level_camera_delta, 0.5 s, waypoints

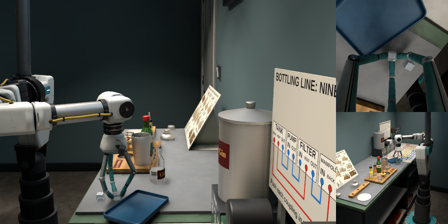R -174 450 935, 0 100 0, -100 0 5, 15, tips 0 -16 199, 13 10 199, -8 5 198. Base. Camera 481, 0 19 98, 100 2 0

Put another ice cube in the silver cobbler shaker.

R516431566500500500485t500506498i496490497m502499499 B500500500
